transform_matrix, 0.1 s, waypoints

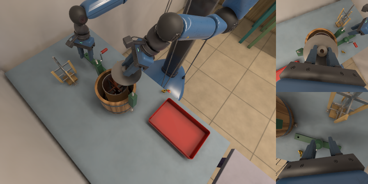R 565 -264 125, 22 6 -97, 46 -89 5, 43. L 541 37 292, 46 -35 -82, -61 -79 0, 33. Base. Camera 748 262 739, -33 -25 -91, -68 73 5
right matrix: 0.860 0.462 0.216 0.565 0.460 -0.886 0.060 -0.264 0.219 0.048 -0.975 0.125; gripper: 0.043
left matrix: 0.645 -0.612 0.458 0.541 -0.501 -0.791 -0.351 0.037 0.577 -0.003 -0.817 0.292; gripper: 0.033
base: 0.000 0.000 0.000

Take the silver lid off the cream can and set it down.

right matrix: 0.832 0.312 0.459 0.625 0.296 -0.949 0.109 -0.291 0.469 0.046 -0.882 0.192; gripper: 0.035
left matrix: 0.650 -0.613 0.450 0.471 -0.501 -0.790 -0.353 0.097 0.571 0.004 -0.821 0.242; gripper: 0.000
